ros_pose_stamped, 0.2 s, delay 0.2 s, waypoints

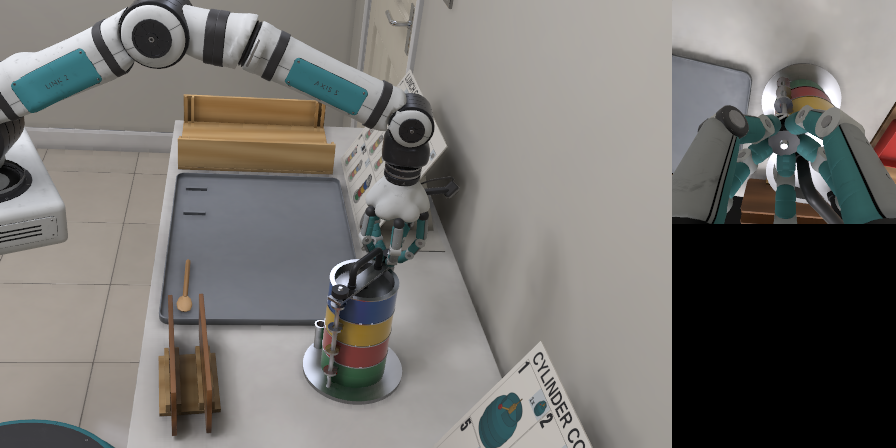R 646 -363 219, -1 0 -100, -90 -43 1, 20, tips 0 -18 146, 17 -8 146, 11 14 147, -9 16 146, -17 -4 146. Base. Camera -69 -1286 997, 46 71 -53, 87 -49 9
pose: {position: {x: 0.6464, y: -0.3632, z: 0.2193}, orientation: {x: 0.847, y: -0.532, z: -0.002, w: 0.003}}
gripper: {position: 0.0203}
thumb: {thumb_x: 0.0000, thumb_y: -0.0185, thumb_z: 0.1461}
index: {index_x: 0.0168, index_y: -0.0075, index_z: 0.1464}
middle: {middle_x: 0.0112, middle_y: 0.0137, middle_z: 0.1466}
ring: {ring_x: -0.0090, ring_y: 0.0159, ring_z: 0.1458}
little: {little_x: -0.0171, little_y: -0.0040, little_z: 0.1459}
base: {forward: 0.0000, left: 0.0000, turn_left: 0.000}

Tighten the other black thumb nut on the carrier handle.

pose: {position: {x: 0.6464, y: -0.3638, z: 0.2198}, orientation: {x: 0.796, y: -0.605, z: -0.001, w: 0.001}}
gripper: {position: 0.0168}
thumb: {thumb_x: 0.0000, thumb_y: 0.0088, thumb_z: 0.1279}
index: {index_x: -0.0189, index_y: 0.0097, index_z: 0.1153}
middle: {middle_x: -0.0136, middle_y: -0.0172, middle_z: 0.1145}
ring: {ring_x: 0.0093, ring_y: -0.0170, ring_z: 0.1167}
little: {little_x: 0.0189, little_y: 0.0023, little_z: 0.1157}
base: {forward: 0.0002, left: -0.0001, turn_left: 0.000}
